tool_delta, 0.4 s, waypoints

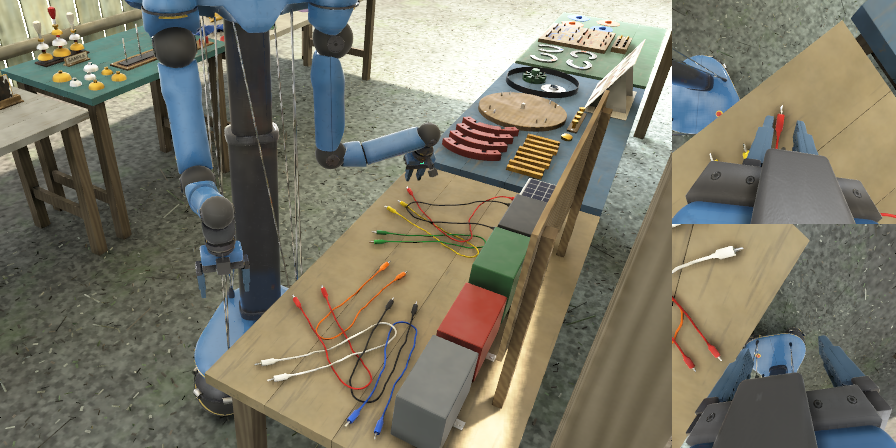R -241 948 1076, 0 100 0, -96 0 -27, 94. L 307 1006 1760, -8 91 40, 98 0 20, 30. Base. Camera 1079, 2 57 82, 100 -4 0

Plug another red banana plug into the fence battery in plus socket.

R500500500 L475498550500500499500 B500500500
